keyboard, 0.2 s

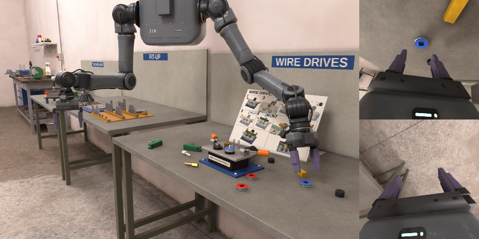R -507 305 1304, 0 100 -4, -92 -2 -40, 94. L 430 377 947, 8 92 -39, 98 0 20, 62. Base. Camera 442, 0 21 98, 100 1 0

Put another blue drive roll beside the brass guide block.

L> d2 f6 s2
